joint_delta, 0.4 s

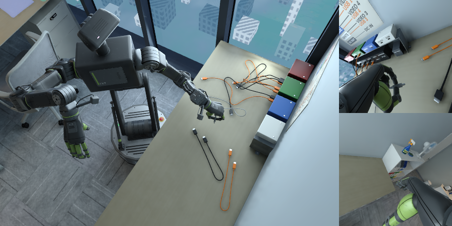R joints 123 19 -77 80 -96 101 -121, 502 -49 525, 0 0 -100, 100 0 0, 96, tips 15 -12 123, 21 106 124, 4 106 125, -13 107 122, -28 104 102. L joints -9 28 36 126 2 -107 51, 290 534 115, 4 -1 -100, -21 -98 1, 0, tips 18 -34 106, 21 -55 109, 6 -45 63, -11 -43 56, -22 -42 51. Torso joints 475. Base. Camera 924 322 1526, -45 -3 -89, 10 99 -8

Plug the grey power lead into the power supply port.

R500501500501501501501500 L608480477363330476688499t501490495i499511493m500500500r500500500l501500500 B500500500
